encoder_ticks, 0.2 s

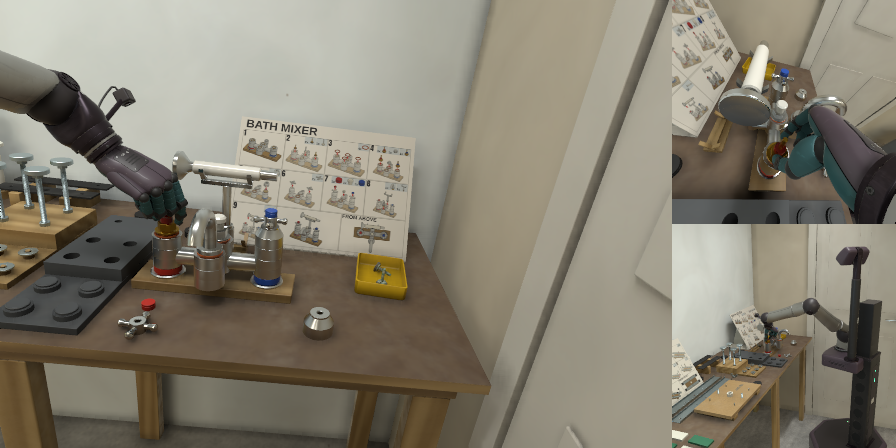R joints -67 53 -59 83 0 61 119, 586 160 129, 35 -3 -94, 1 -100 3, 15, tips 14 26 124, 15 68 125, 7 44 67, -10 41 58, -22 40 53. Torso joints 604. Base. Camera 35 -284 407, 90 23 -36, 29 -95 12
1280,2650,1376,2988,2047,2748,3406,15,14,26,124,15,68,125,7,44,67,-10,41,58,-22,40,53,604,0,0,2048

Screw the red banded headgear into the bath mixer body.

1261,2508,1411,3191,1943,2386,3167,14,15,26,125,14,68,125,7,42,71,-10,40,64,-21,39,58,604,0,0,2048
